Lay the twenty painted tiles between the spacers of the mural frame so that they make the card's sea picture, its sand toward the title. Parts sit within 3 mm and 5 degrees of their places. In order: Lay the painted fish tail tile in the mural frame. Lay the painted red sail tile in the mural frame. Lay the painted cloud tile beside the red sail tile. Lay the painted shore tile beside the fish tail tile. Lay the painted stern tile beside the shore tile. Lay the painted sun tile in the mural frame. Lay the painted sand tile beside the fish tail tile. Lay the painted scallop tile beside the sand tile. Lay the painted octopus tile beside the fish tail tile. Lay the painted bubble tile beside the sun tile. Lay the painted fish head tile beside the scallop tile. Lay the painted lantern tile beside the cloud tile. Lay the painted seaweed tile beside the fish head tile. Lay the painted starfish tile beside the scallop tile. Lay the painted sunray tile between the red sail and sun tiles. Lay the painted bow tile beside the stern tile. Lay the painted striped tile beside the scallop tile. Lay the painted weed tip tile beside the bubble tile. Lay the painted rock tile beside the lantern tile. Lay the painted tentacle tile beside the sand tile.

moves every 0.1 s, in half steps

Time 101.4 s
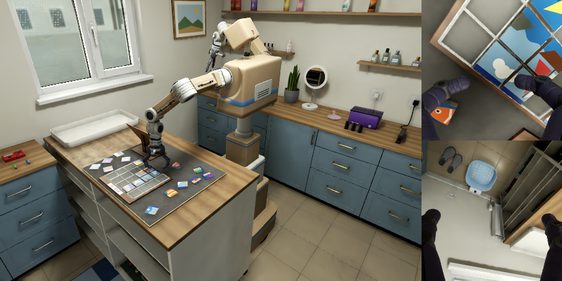C529 R495611741472596509469500405126t500426646i500574647e565550748 L428698533496600496401495490052t500535633i500466634e470590530

L573498604528450500500
L567498604528454502500
L561498608526456504500
L553498613522458505500e527512488
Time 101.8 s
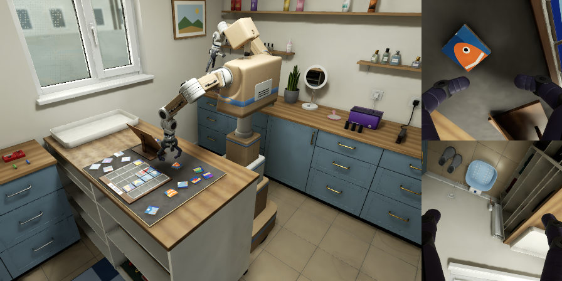C529 R495611741472596509469500405126t500426646i500574647e565550748 L441698556491599512410497457052t500535633i500466634e479589526

L541498616520462507500
L532498620519464509500
L516496621516468507500
L498496622514470507500
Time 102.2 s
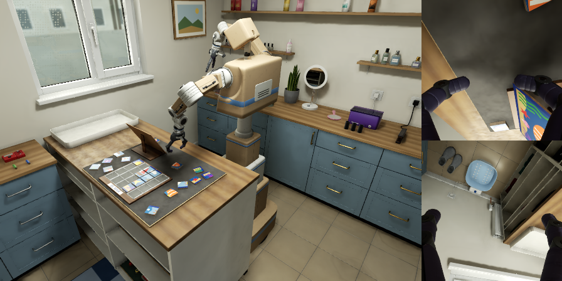C529 R495611741472596509469500405126t500426646i500574647e565550747 L445698582481596520424499435052t500535633i500466634e476594527

L479498616512474507500
L461498611511478509500
L444496604508480507500
L430496595506482508500
